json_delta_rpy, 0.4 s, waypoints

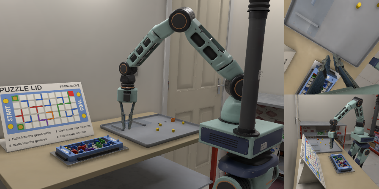R 494 213 80, 1 -1 -100, -69 -73 0, 14. Base. Camera -516 1041 459, 73 -67 -17, -67 -74 3

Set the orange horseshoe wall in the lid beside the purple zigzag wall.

{"arm": {"position": {"x": 20.5, "y": -126.4, "z": 0.0}, "rotation": {"roll": -0.3, "pitch": -0.2, "yaw": -30.9}}, "base": {"forward": 0.2, "left": -0.1, "turn_left": 0.0}}
